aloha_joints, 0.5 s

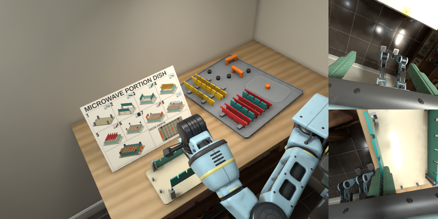R joints 114 -16 66 118 -94 -113 -92, 372 -472 117, 0 0 -100, -17 -99 0, 3. L joints 156 46 -89 116 -56 102 -106, 387 193 248, 0 0 -100, 0 -100 0, 110. Torso joints 351. Base. Camera 695 -97 905, -39 -60 -70, -76 64 -13
[2.717, 0.808, -1.553, 2.031, -0.983, 1.778, -1.852, 1.00, 1.992, -0.272, 1.153, 2.062, -1.649, -1.966, -1.607, 0.03, 0.351, 0.000, 0.000, 0.000]

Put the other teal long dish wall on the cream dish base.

[2.718, 0.808, -1.553, 2.030, -0.983, 1.778, -1.852, 1.00, 2.015, -0.311, 1.271, 2.086, -1.621, -1.851, -1.595, 0.00, 0.351, 0.000, 0.000, 0.000]
